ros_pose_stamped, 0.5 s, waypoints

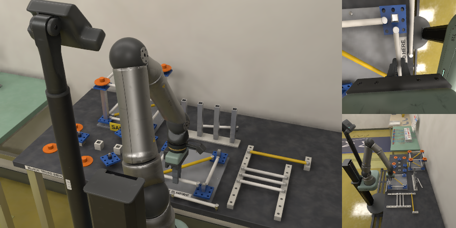R 319 22 56, -12 -1 -99, -99 0 12, 11. Base. Camera -717 -370 1032, 78 31 -54, 35 -93 -2
pose: {position: {x: 0.3186, y: 0.0219, z: 0.0558}, orientation: {x: 0.706, y: -0.705, z: -0.040, w: 0.044}}
gripper: {position: 0.0109}
base: {forward: 0.0000, left: 0.0000, turn_left: 0.000}

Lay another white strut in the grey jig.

pose: {position: {x: 0.3186, y: 0.0222, z: 0.0431}, orientation: {x: 0.707, y: -0.705, z: -0.040, w: 0.044}}
gripper: {position: 0.0000}
